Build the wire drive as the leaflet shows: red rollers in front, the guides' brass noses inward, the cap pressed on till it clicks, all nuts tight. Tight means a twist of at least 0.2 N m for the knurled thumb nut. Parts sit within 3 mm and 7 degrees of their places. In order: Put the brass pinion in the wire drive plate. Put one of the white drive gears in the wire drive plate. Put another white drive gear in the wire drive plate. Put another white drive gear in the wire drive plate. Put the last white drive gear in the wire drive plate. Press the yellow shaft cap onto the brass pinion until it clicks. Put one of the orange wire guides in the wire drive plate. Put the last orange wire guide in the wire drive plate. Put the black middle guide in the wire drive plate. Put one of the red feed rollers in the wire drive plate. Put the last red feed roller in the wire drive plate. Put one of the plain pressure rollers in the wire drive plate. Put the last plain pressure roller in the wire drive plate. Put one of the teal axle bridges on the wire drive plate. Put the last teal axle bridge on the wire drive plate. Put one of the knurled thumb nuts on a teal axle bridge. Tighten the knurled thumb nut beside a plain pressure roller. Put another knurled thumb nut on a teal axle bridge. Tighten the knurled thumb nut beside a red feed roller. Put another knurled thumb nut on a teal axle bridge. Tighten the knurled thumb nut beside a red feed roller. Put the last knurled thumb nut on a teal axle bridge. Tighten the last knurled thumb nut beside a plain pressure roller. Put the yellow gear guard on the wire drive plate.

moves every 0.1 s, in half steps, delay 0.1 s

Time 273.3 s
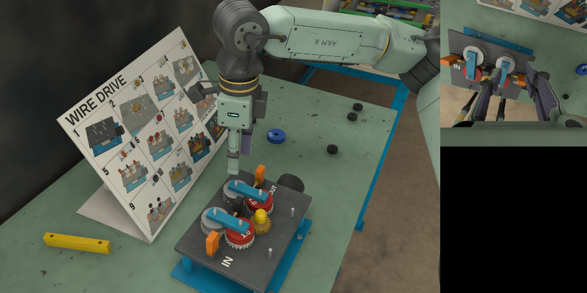C540 R509623388500600500519500598046e595585402

R522530618502472500500
R519528617502472502500
R520530618500472500500e510506500
R519530617502472500500e504498499
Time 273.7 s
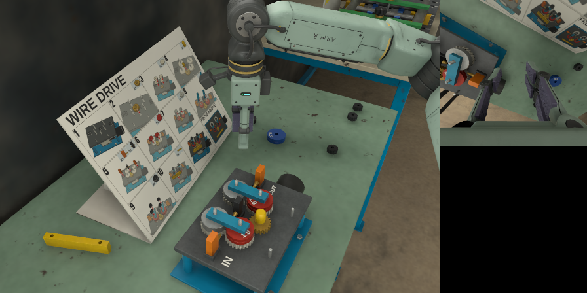C540 R513629413500600499499501600046e600588403

R519528617502472502500
R520530618502472502500
R520530618502472500500
R519528615504472499500
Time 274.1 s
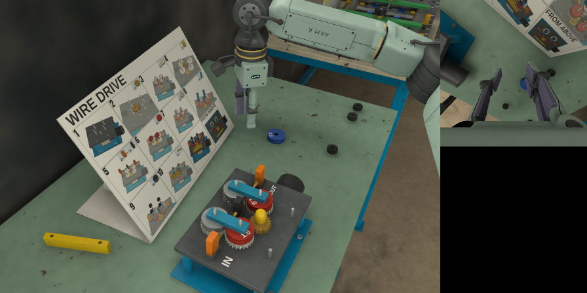C540 R517635438500600499478501598046e599591404

R518532613504472501500
R516546603502472502500
R512556581502472500500
R506558550504478499500
